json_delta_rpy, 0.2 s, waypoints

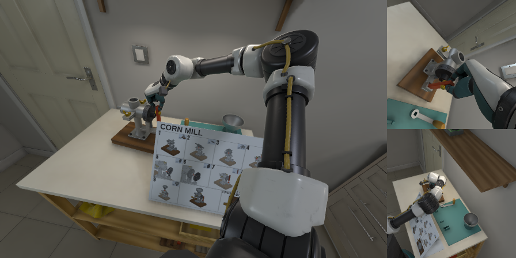R 547 -417 228, 12 -21 -97, 91 42 2, 0, tips 15 36 124, 16 57 126, 7 45 63, -10 43 56, -22 42 51. Base. Head -52 34. Camera 101 -75 549, 45 -65 -62, -78 -62 8

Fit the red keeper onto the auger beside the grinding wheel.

{"arm": {"position": {"x": 0.1, "y": 0.3, "z": -4.9}, "rotation": {"roll": -0.3, "pitch": 0.0, "yaw": -0.2}, "thumb": {"thumb_x": 2.2, "thumb_y": 16.4, "thumb_z": -5.5}, "index": {"index_x": 3.2, "index_y": -16.8, "index_z": -6.5}, "middle": {"middle_x": 0.0, "middle_y": 0.0, "middle_z": -0.1}, "ring": {"ring_x": -0.1, "ring_y": 0.2, "ring_z": -0.1}, "little": {"little_x": 0.4, "little_y": 0.0, "little_z": -0.1}}, "base": {"forward": -0.6, "left": -0.6, "turn_left": 0.1}}
